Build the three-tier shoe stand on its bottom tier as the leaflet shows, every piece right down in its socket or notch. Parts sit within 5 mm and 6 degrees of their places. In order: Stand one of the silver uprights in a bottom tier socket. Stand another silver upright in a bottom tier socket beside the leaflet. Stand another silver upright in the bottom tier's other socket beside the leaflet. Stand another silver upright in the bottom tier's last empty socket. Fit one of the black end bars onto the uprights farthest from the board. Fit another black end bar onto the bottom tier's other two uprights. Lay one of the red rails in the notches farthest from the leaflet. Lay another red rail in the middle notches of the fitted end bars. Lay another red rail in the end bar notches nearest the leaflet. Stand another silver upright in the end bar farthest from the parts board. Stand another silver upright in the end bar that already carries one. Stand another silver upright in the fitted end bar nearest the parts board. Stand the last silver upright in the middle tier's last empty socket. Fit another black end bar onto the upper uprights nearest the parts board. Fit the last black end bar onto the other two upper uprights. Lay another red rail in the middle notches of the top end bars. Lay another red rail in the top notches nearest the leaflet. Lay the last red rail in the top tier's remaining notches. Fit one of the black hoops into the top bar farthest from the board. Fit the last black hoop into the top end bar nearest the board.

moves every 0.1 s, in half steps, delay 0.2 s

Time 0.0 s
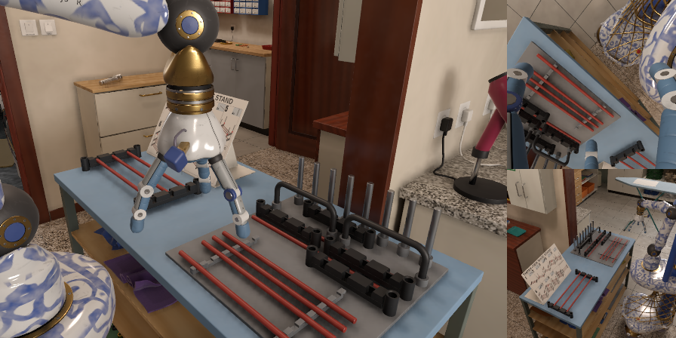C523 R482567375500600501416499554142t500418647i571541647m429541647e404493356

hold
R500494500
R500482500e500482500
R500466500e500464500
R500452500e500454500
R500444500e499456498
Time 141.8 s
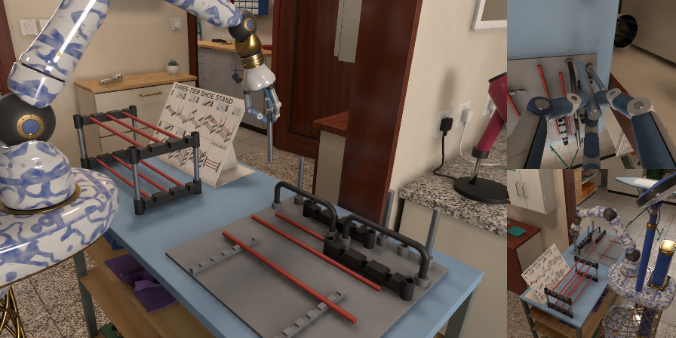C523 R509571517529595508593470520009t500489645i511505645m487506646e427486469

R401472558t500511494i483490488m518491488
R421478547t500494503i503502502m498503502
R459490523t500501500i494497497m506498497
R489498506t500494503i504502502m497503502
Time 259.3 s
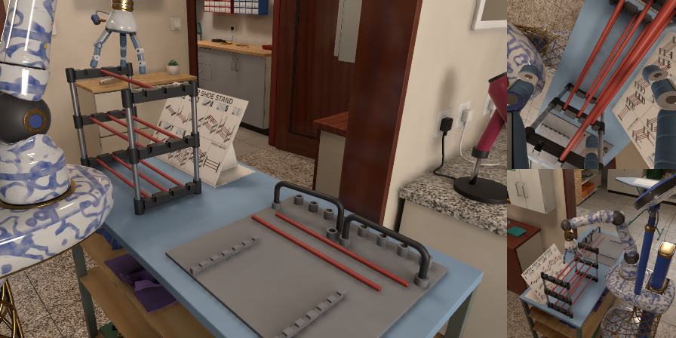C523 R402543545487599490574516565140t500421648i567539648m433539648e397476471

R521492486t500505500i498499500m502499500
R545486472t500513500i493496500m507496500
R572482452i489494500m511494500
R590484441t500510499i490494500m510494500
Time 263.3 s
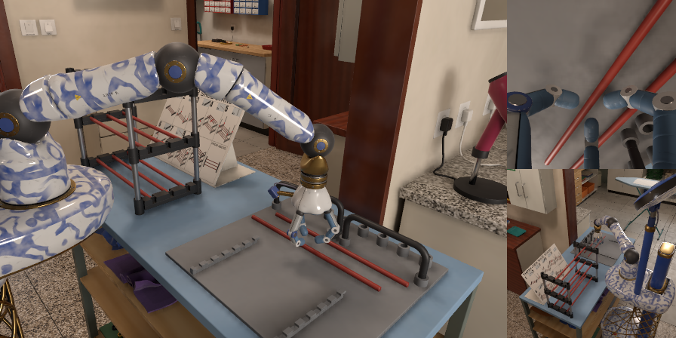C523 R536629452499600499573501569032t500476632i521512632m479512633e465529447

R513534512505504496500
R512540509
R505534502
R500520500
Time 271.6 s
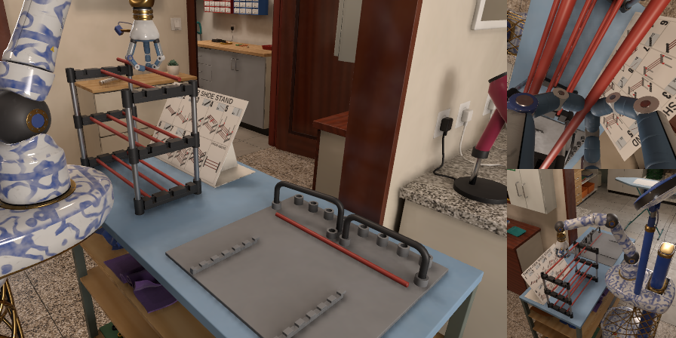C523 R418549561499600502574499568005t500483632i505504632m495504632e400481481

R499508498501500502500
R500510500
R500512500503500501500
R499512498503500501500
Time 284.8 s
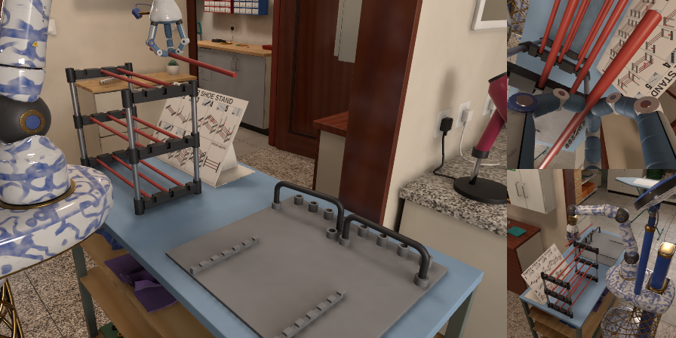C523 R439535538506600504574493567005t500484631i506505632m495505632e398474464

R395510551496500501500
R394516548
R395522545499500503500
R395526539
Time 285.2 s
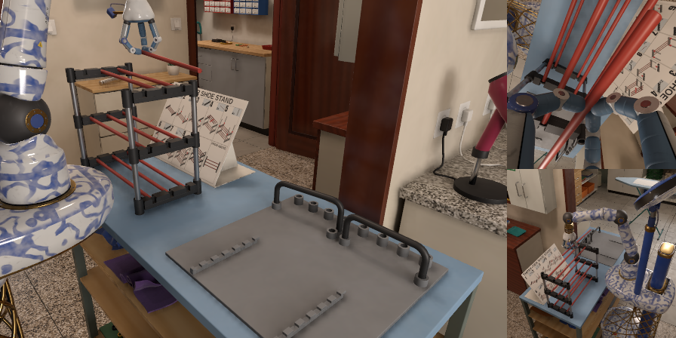C523 R417536548505600501574495567005t500484631i506505632m495505632e395475469

R396532536499500503500
R403536532
R412538526499500503500
R434532517499500503500
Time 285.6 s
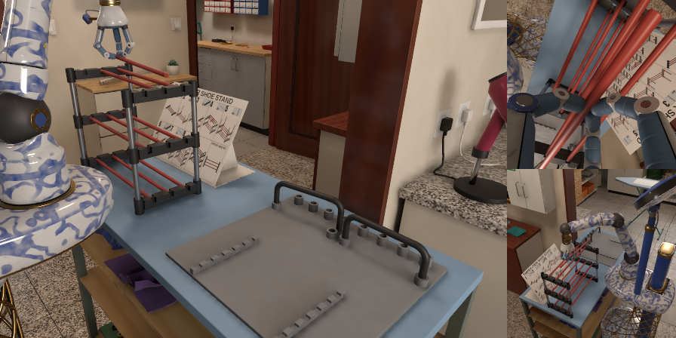C523 R395541557504600500574497567005t500484631i506505632m495505632e391477476

R458524508
R482512502
hold
R500498500
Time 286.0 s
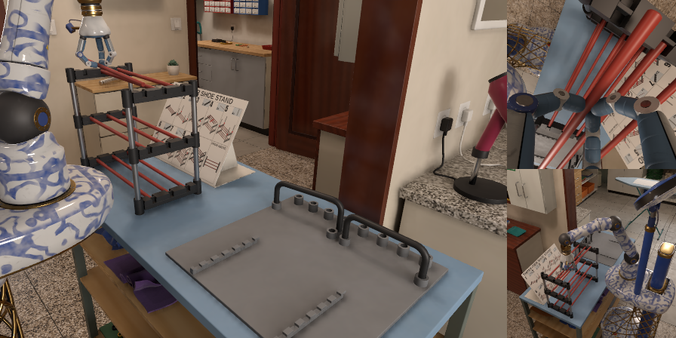C523 R381548560503600499575499567005t500484631i506505632m495505632e389480481

hold
hold
R499500496497498499500
R497500491
R494500489497498499500
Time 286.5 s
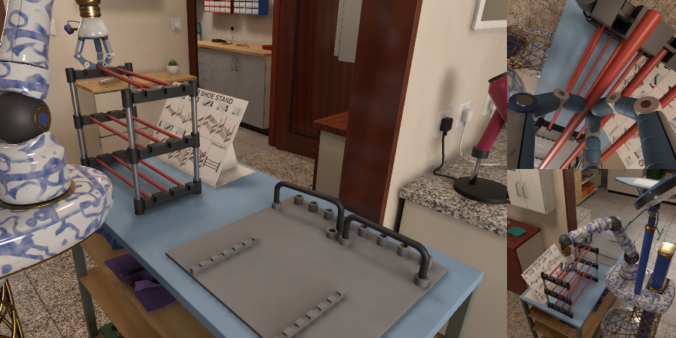C523 R380549561503600499575499567005t500484631i506505632m495505632e388480481

R494500489497498499500
R495504493
R499508496
R499510498502500499500
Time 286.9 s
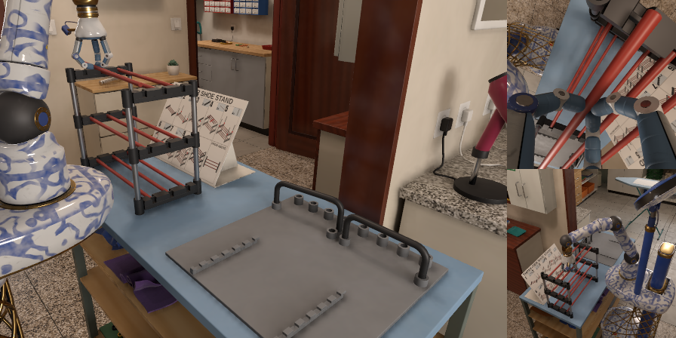C523 R379549558504600497573499568005t500484631i506505632m495505632e388479480

R502510499
R500512500501500502500
R502510499501500502500
R504508494
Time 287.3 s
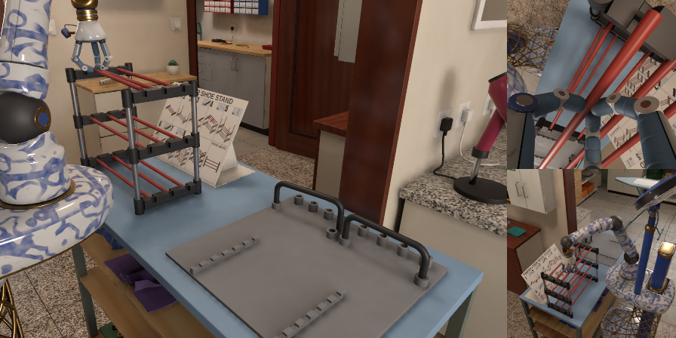C523 R379551558504600498573499568005t500484631i506505632m495505632e388479480

R507504491
R504506494
R502508499497500499500
R500510500497500497500
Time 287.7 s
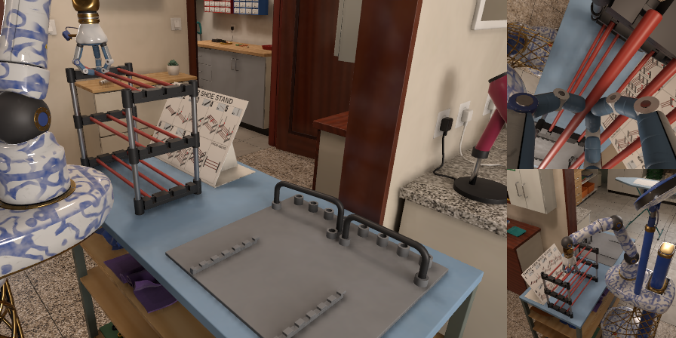C523 R380553557503600498573499568005t500484631i506505632m495505632e388479479

R500510500497500497500
R498512501
R498512501497500497500
hold
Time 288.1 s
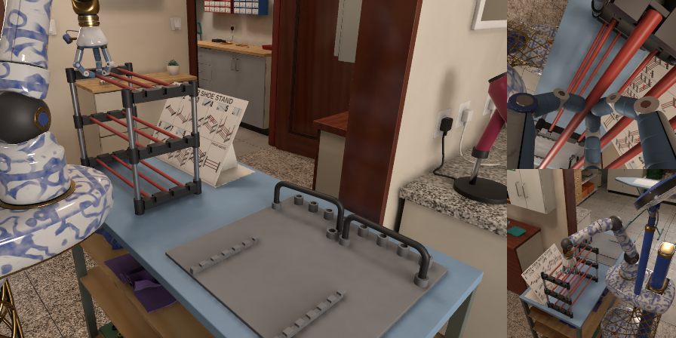C523 R380555557505600497573499568005t500484631i506505632m495505632e388479480

hold
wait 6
Rt500513492i484489484m516489484
Rt500508495i492494491m508494491
Rt500499499i505501498m494501498
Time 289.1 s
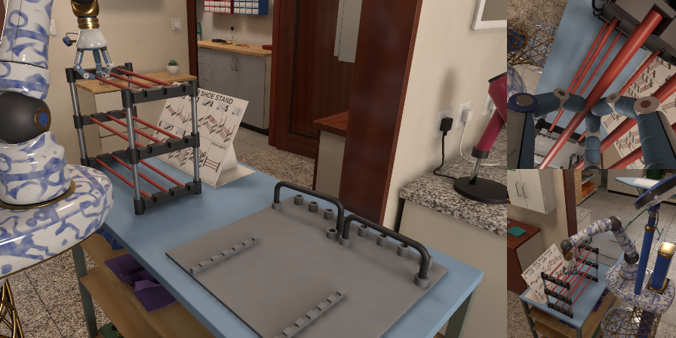C523 R380557557506600496573499568005t500484631i506505632m495505632e388480481

Rt500495502i513506501m487506501
Rt500494502m487505502
Ri512505502m489505502
Rt500498500i506502501m495502501
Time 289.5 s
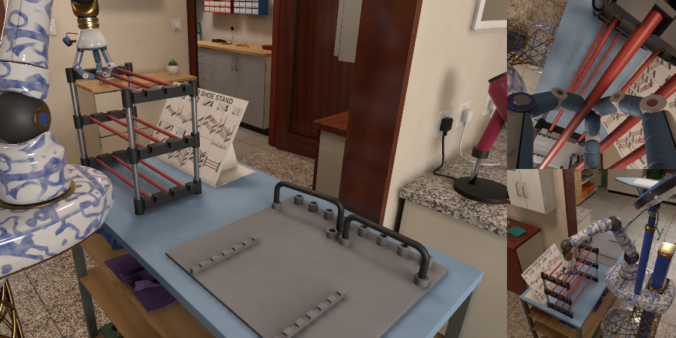C523 R380556557506600495573499568016t500481632i512508631m488508631e388480481

Ri502501500
R500494500
R499480503i499500500
R496466499
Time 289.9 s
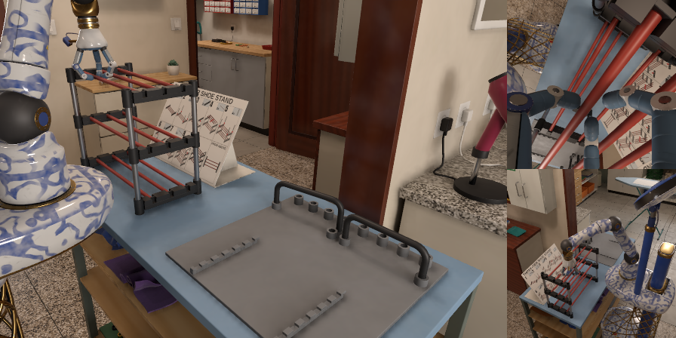C523 R380556557506600495573499568029t500477633i520511633m481511633e388480481

R488458489
R481458481501500502500
R478464478
R480476479500500500500
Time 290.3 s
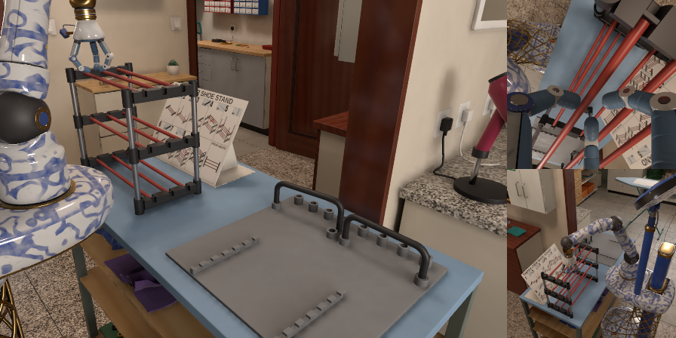C523 R378549556506600496573499568029t500477633i519511633m481511633e387479480

R490490489
R497496497
hold
hold
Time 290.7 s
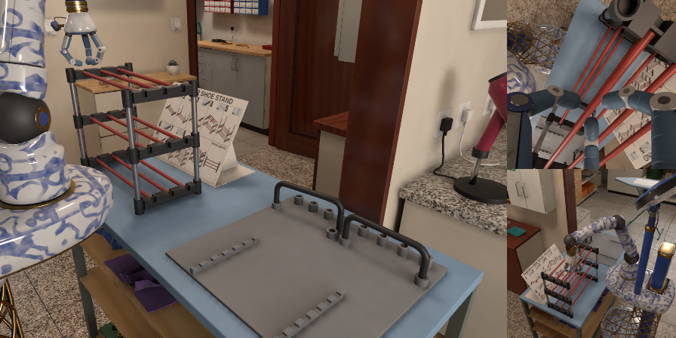C523 R375545553506600496573499568029t500477633i519511633m481511633e386477476

Rt500500501i501500501
Rt500491508i508505508m492505508
Rt500476514i526515516m474515516
Rt500453514i542525514m458525514
Rt500452506i542524506m458524506
Rt500469500m473516499
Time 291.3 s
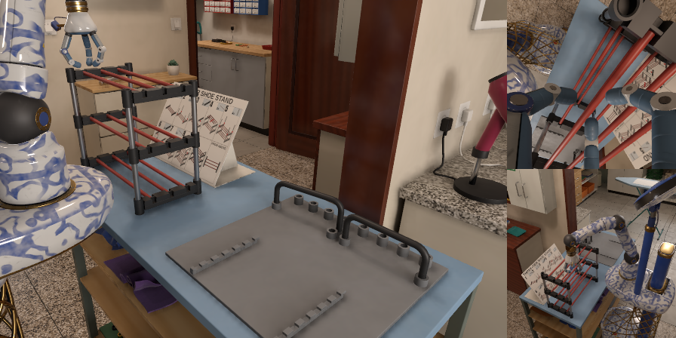C523 R375545553505600496573499568048t500468641i528516641m472516641e386477476

Rt500484497i514508497m486508497
hold
hold
R504498499t500499500i500500499m500500499
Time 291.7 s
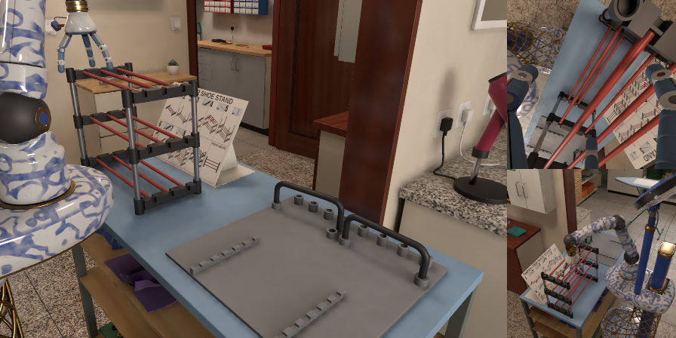C523 R375545553505600496573499568142t500422647i569540648m432540647e386477476

R523494492t500513500i495497500m505497500
R547488484t500514500i490494500m510494500
R576484474i490494500m510494500
R596482466t500506500i491495500m510494500
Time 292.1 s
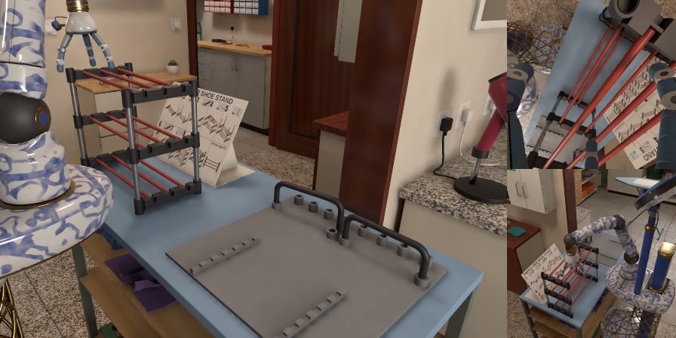C523 R376545553505600496573499568142t500421647i569540647m431540647e386477475

R608482463t500504500i491495499m510494500
R608484463t500505500i491495499m510494500
R608486463t500505500i491495500m510494500
R607488461t500506500i490494500m510494500
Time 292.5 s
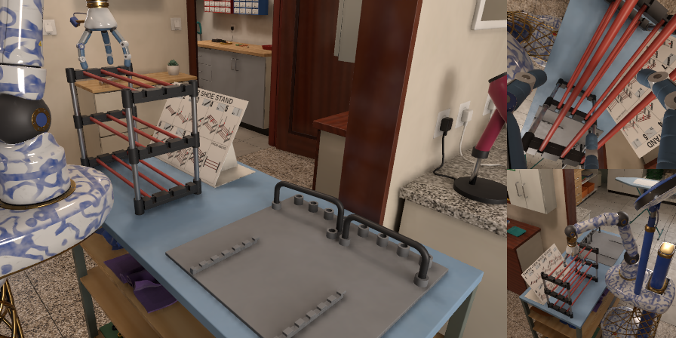C523 R395541546505600496573499568115t500434647i557533647m444532647e390474468

R607492461t500507500i489494500m510494500
R607494461t500508500i490494500m510494500
R604494459t500508500i490494500m510494500
R606496459t500508500i490494500m511494500
